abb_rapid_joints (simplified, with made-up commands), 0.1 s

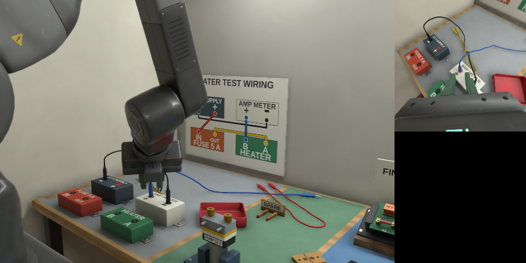R joints -4 49 109 109 30 -149, 478 159 87, 43 51 -75, 77 -64 1, 22. Torso joints 417. Base. Camera -28 -394 347, 75 63 -20, 64 -77 0
MoveAbsJ [-4.4,49.3,108.9,108.5,29.9,-148.6], v10, fine, tool0;
g_MoveTo 21.9;
Set_torso [417.4];
Set_base [0.0,0.0,0.0];

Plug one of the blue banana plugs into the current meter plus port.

MoveAbsJ [-0.4,47.5,111.6,105.4,31.6,-149.3], v200, fine, tool0;
